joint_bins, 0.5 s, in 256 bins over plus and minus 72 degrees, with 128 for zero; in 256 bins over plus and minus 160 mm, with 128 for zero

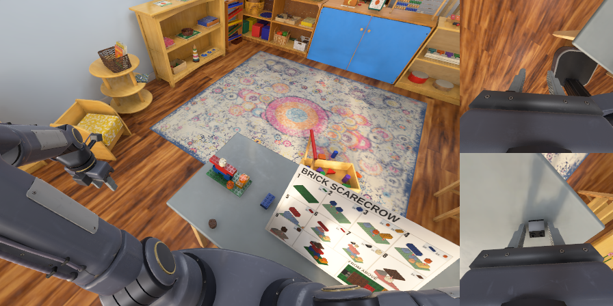R joints 72 58 8 42 -16 62 -83, 273 -766 15, 0 0 -100, 33 -95 0, 45. L joints 40 7 -8 110 -16 49 -38, 278 486 188, 0 0 -100, 1 -100 0, 45. Torso joints 500. Base. Camera 46 14 767, 61 13 -78, 20 -98 0

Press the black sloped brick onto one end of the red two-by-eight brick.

128 127 128 129 128 128 128 38 128 128 128 128 128 128 128 103 128 128 128 128
